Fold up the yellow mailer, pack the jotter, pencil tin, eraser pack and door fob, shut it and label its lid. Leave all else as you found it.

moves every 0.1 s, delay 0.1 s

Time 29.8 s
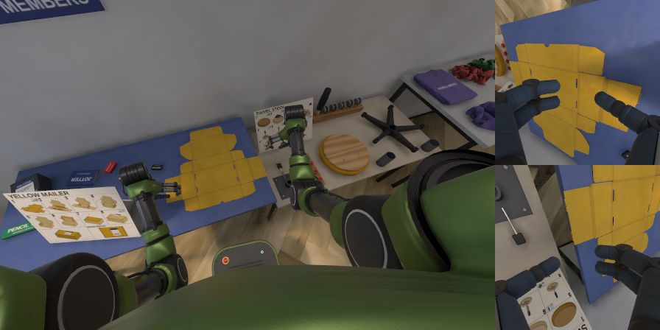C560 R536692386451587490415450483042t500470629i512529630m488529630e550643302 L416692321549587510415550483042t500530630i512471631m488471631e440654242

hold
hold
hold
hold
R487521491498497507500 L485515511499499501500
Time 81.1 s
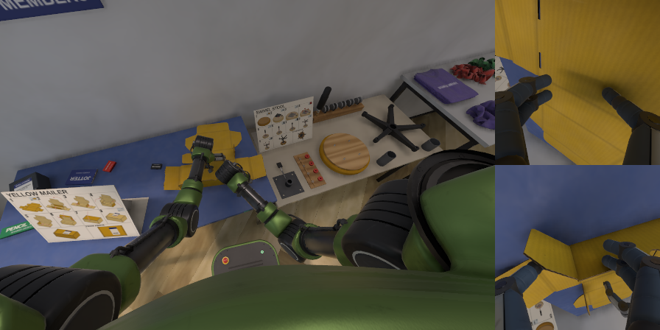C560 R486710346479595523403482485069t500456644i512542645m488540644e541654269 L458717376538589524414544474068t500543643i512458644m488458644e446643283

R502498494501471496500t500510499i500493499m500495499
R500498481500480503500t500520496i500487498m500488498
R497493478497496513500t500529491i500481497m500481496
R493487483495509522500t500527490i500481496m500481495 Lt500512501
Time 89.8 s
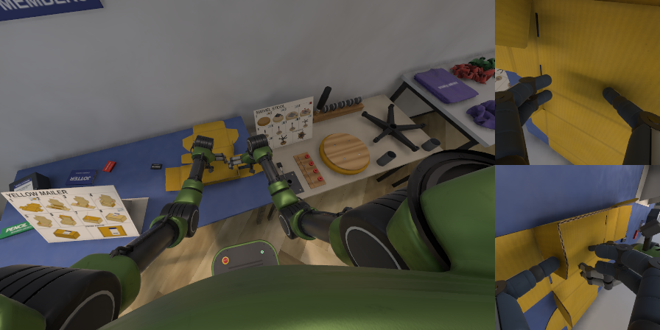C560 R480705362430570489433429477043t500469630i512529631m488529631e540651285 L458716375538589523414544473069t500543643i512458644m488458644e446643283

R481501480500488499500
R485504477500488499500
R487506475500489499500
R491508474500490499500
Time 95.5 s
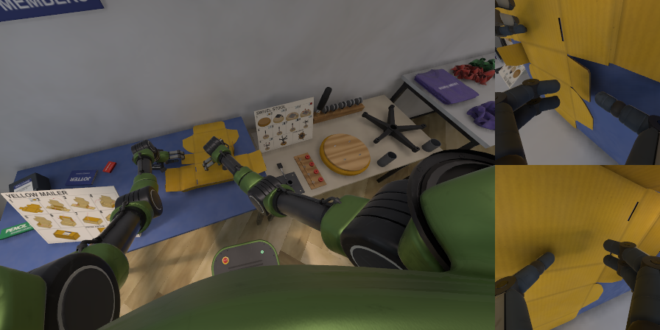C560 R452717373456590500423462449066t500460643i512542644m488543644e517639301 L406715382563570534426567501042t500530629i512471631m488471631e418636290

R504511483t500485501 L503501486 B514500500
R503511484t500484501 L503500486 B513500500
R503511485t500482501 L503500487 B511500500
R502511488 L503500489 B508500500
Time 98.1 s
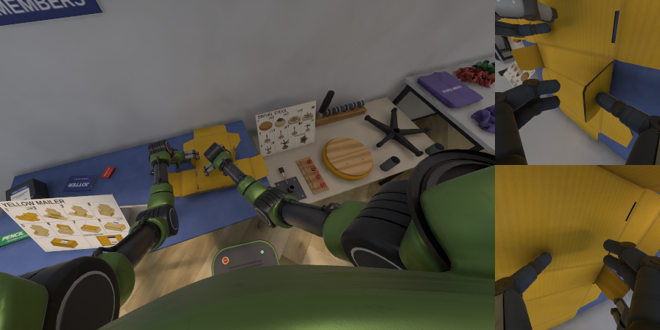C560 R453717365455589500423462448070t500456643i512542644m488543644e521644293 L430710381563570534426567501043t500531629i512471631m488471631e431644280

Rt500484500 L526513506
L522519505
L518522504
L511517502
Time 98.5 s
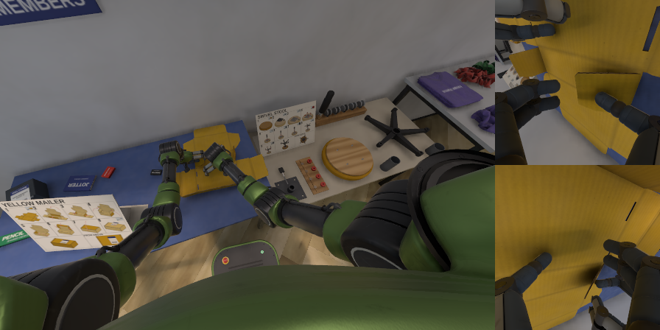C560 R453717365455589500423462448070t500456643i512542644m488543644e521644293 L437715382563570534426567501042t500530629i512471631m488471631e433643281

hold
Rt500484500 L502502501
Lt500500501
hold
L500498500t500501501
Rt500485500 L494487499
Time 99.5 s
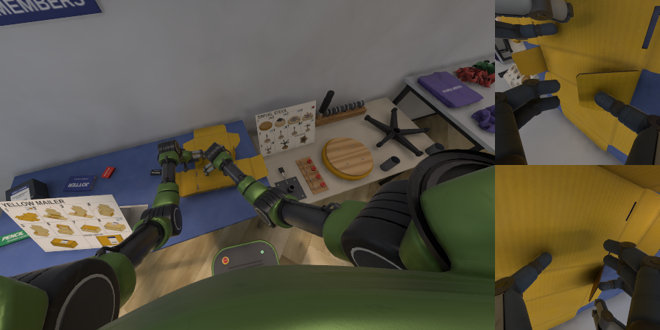C560 R453717365455589500423462448070t500456643i512542644m488543644e521644293 L433709381563570534426567501042t500530630i512471631m488471631e432644279

L472468497501500500500
L473483516506500501500
L476501536511499502500
L491520548513495498500
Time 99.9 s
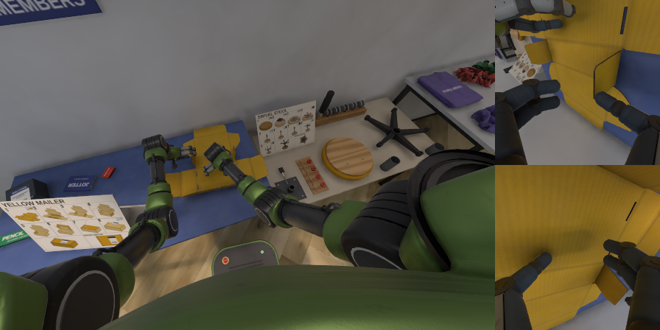C560 R453717365455589500423462448070t500456643i512542644m488543644e521644293 L423700383563568537425566504042t500530630i512471631m488471631e428642282

L508530547512490493500
L521530533508487489500
L524524518504487488500
L518515506501490491500
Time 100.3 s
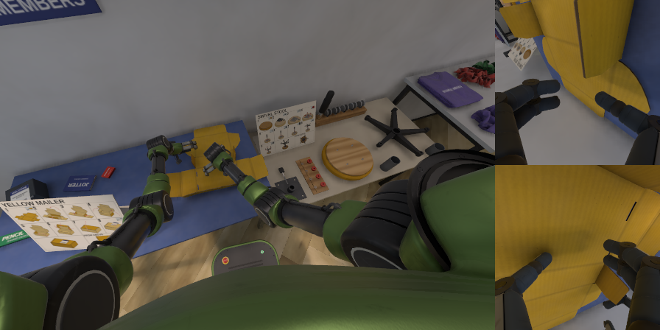C560 R453717365455590500423462449070t500456643i512542644m488543644e521644293 L425709398563557552431572505042t500530630i512471631m488471631e427636291

L510507502500495495500
hold
hold
Rt500485501
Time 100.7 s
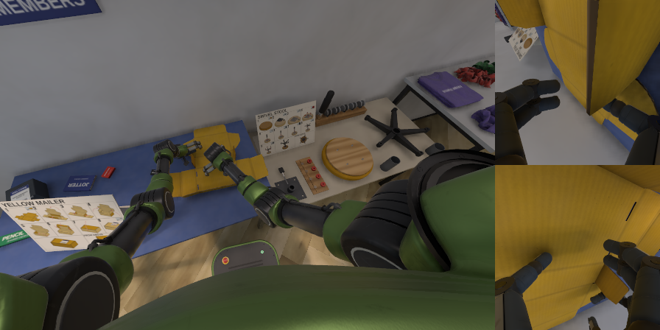C560 R453717365455589500423462448070t500456643i512542644m488543644e521644293 L429712399564553556436577501042t500530630i512471631m488471631e427636291

hold
hold
Rt500485500
L501500501
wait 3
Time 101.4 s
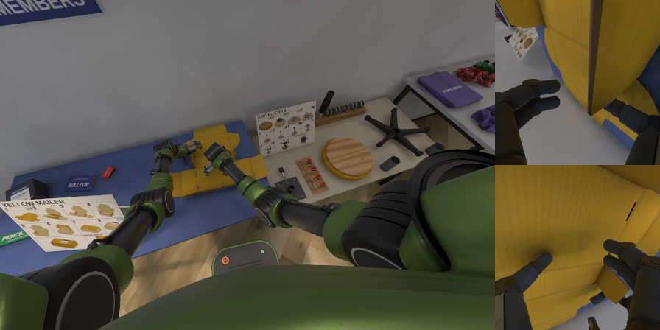C560 R453717365455589500423462448069t500457644i512542644m488543644e521644293 L429712399564553556436576501042t500530630i512471631m488471631e427636292

R503513496 L502500496
R503515496t500485500 L503500491
R503516496 L504500488
L504499487
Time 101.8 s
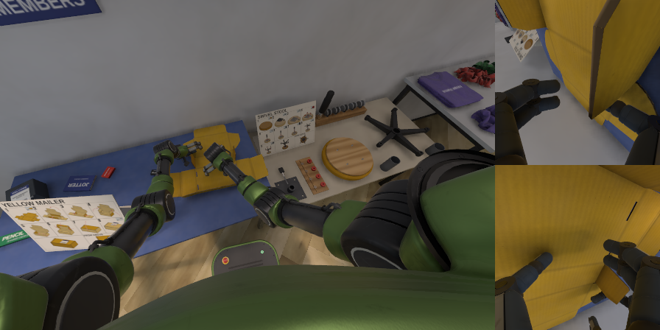C560 R453717365456590500423462448069t500457643i512542644m488543644e521644293 L429712398564553556436576501042t500530630i512471631m488471631e427637290

R503515496 L503494488
L503489488
L503485488
L504484487
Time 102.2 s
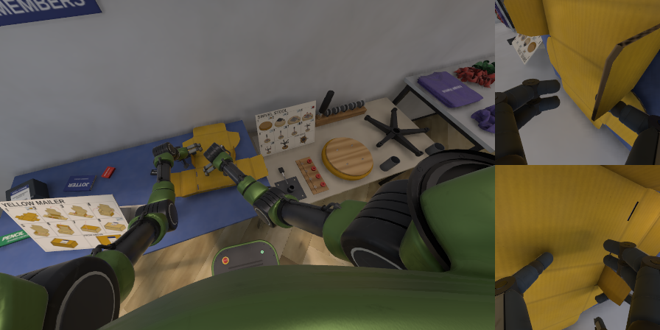C560 R453717366456590501423463448068t500458643i512542644m488543644e521643293 L430709393564553556435576501043t500531630i512471631m488471631e429642284

Rt500483500 L504485485t500499499
L505486484
L505487483t500498499
Rt500482500 L505489481t500498499
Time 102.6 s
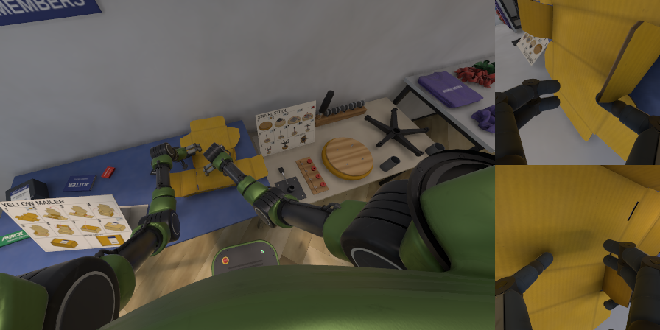C560 R453717365456590500423463448068t500458643i512542644m488543644e521643293 L431703388564553556435576501043t500531630i512471631m488471631e432646275

L505491480
L505493479
L506495478
L506497478
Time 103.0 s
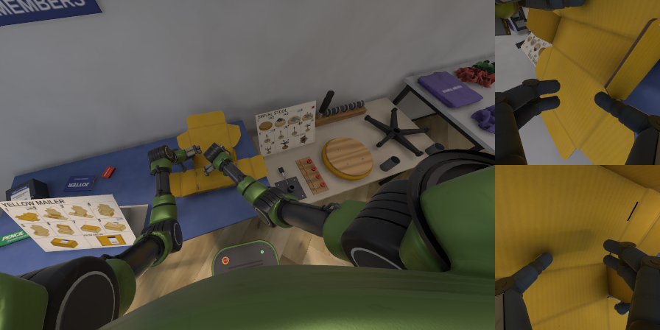C560 R453717366456590501423463448069t500457643i512542644m488543644e521643293 L433699381564553556435576502041t500529629i512471631m488471631e434650268

Rt500482501 L506499478
L506501478
L506503478t500501501
L506505478t500502501
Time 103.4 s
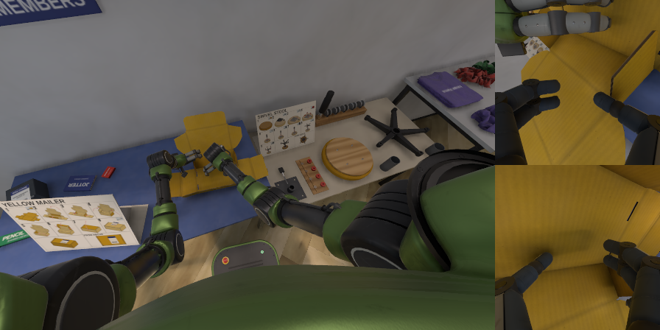C560 R453717366456590501423463448069t500457643i512542644m488543644e520643293 L434698375563553556435576501040t500528629i512471631m488471631e435652262

L506507479t500503501
Rt500481500 L506508480
L504509486t500504501
R504514496 L502508493
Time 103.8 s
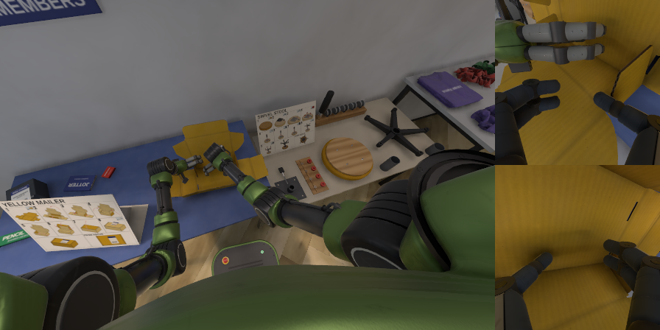C560 R453717366456590501423463448069t500457643i512542644m488543644e520643294 L436700367563553556435576501041t500529629i512471631m488471631e438654254

R506509497
R511503498 Lt500505502
R521492501
R529482503496503503500t500479500i500504502m500504502 Lt500507503
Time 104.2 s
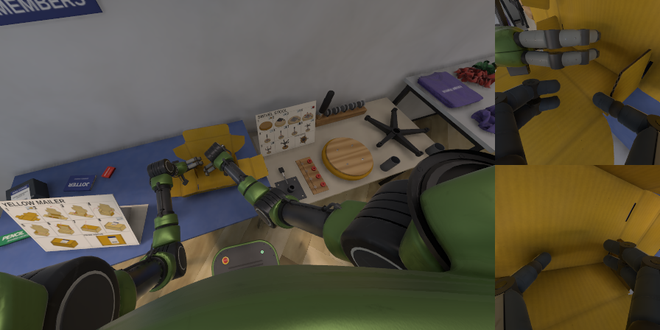C560 R456716365455589499424461448077t500449644i512542644m488543644e523645292 L436700366563553556435576501039t500527628i512471631m488471631e439654253

R522480500493516507500t500478498i500510502m500509502 Lt500508503
R509482494490531510500t500498501 Lt500509503
R501487489487542511500t500510502 Lt500509503
R499489489486545511500t500514502 Lt500510503
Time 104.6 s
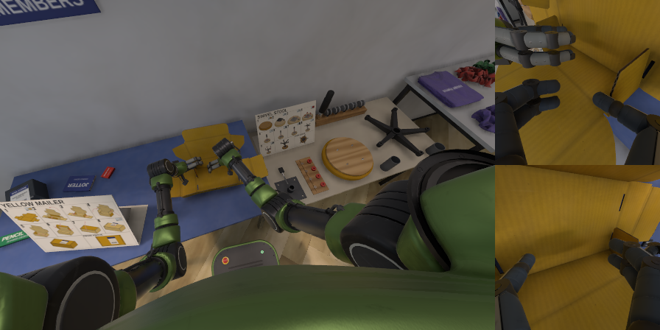C560 R460709364447585505417449478098t500437645i512551646m488551646e528647288 L436700366563554556435576500040t500528628i512471631m488471631e438654252

R500489489485546510500
R501490490484545509500 Lt500510503
R502489491483545509500t500502500 L502505500
R503489491482545508500 Lt500511504
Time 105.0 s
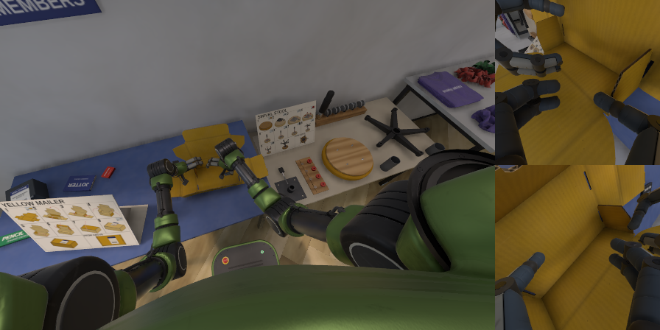C560 R461705361445580521427441535089t500446645i512552646m488551646e531649286 L436700366563554556435576500041t500528629i512471631m488471631e438654252

R503488492481545507500
R503488492481545506500
R504489492480544505500
R505489492479544505500 Lt500511503
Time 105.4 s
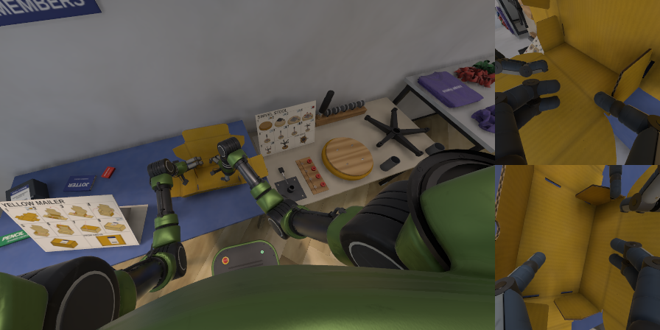C560 R462701358453583532465450579089t500446645i512552646m488551646e532650285 L436700366563554556434576500041t500529629i512471631m488471631e438654253

R506490493477543504500
R507490493476543504500
R507490493475542504500 Lt500512504
R507490493474542504500
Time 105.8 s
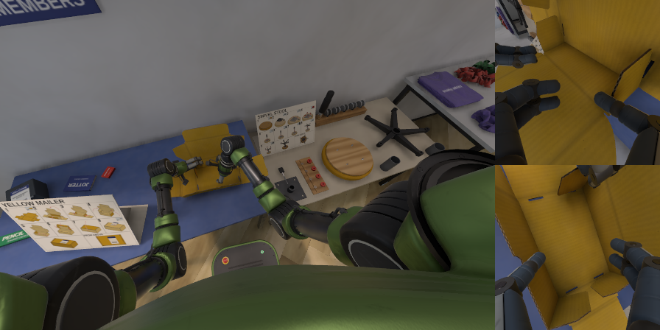C560 R464697355465589528516476596089t500446645i512552646m488551646e534650285 L436700366562554556434575500041t500529629i512471631m488471631e438654253

R507491494473541503500
R508492495471540503500 Lt500512503
R509492496470539503500
R509493497469538504500
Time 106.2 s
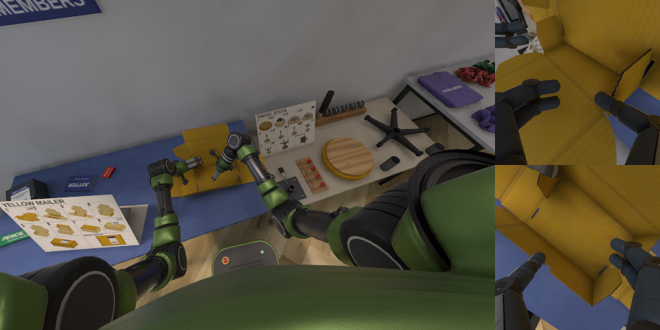C560 R467695353472595514557505582089t500446645i512552646m488551646e535650286 L436700366562554556434575500042t500530630i512471631m488471631e438654253

R510494498468537504500 Lt500512503
R511495498467536504500
R511496499466535505500
R511497500466534505500
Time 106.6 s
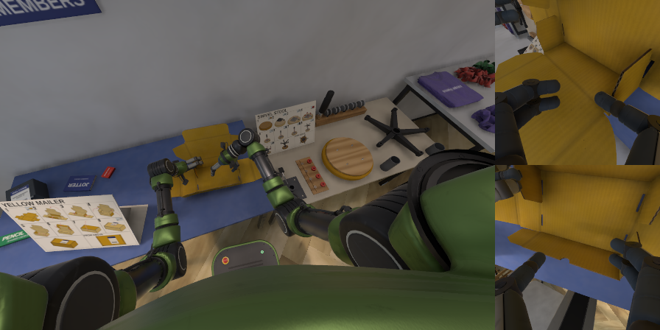C560 R470692352468594489585534540089t500446645i512552646m488551646e538650287 L436700366562554556434575500042t500530630i512471631m488471631e438654253

R512499501465533506500 Lt500513503
R512500502464532506500
R513502503463531507500
R514503505463531508500
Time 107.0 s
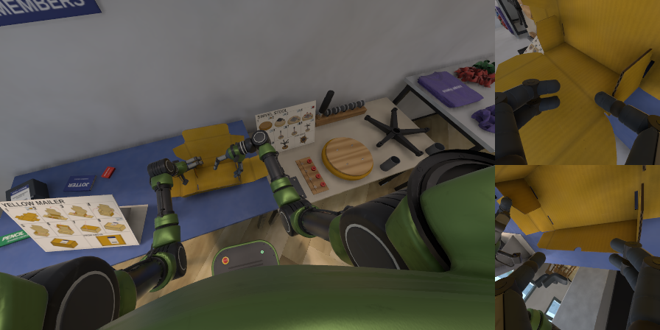C560 R474692352449578463586546478089t500446645i512552646m488551646e543651286 L436700366562554556434575500042t500530630i512471631m488471631e438654253

R515505507463530509500
R515507508463529509500
R515509510462528510500
R516511511462528511500
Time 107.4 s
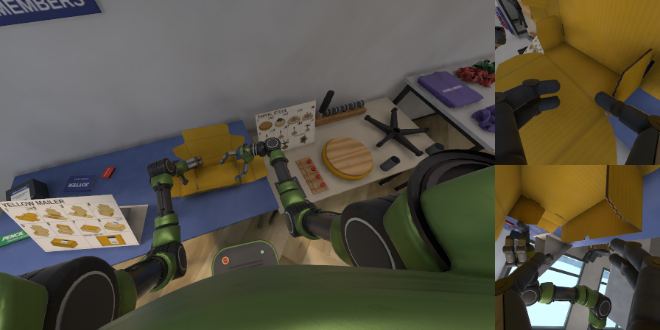C560 R479693355426551455564532430089t500446645i512552646m488551646e546652284 L436700366562554556434575500042t500530630i512471631m488471631e438654253

R516512514462528511500
R516513515462527511500
R513512515468522510500
R510511512476517508500
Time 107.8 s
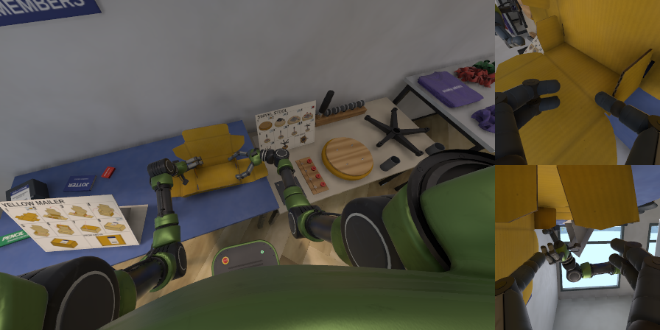C560 R485697360408520466534499406089t500446645i512552646m488551646e549652283 L436700366562554556434575500042t500530630i512471631m488471631e438654253

R506507508486510505500
hold
hold
hold
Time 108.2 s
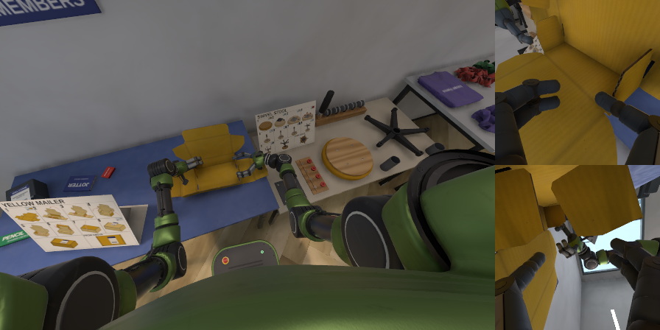C560 R486698362405512473526489404089t500446645i512552646m488551646e549652283 L436700366562554556434575500042t500530630i512471631m488471631e438654253

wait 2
Lt500512502
R500499499
hold
Lt500512503
hold
